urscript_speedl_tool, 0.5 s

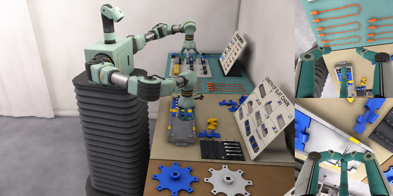R 178 728 1151, 0 100 0, -12 0 -99, 3, tips 0 -13 132, 6 4 133, -7 5 132. L 268 592 1726, -1 100 0, 97 0 25, 71, tips 0 44 146, 38 -22 146, -37 -21 146. Base. Camera 807, -2 45 89, 100 4 0

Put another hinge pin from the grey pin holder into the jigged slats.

speedl(in_tool([-0.136, -0.224, 0.014, 0.00, 0.00, 0.00]), a=5) # right
rq_move(255) # right
set_thumb([0.000, 0.000, 0.000]) # right
set_index([0.000, 0.000, 0.000]) # right
set_middle([0.000, 0.000, 0.000]) # right
speedl(in_tool([0.000, 0.000, 0.000, 0.00, 0.00, 0.00]), a=5) # left
rq_move(126) # left
set_thumb([0.000, 0.000, 0.000]) # left
set_index([0.000, 0.000, 0.000]) # left
set_middle([0.000, 0.000, 0.000]) # left
set_base([0.000, 0.000, 0.000])
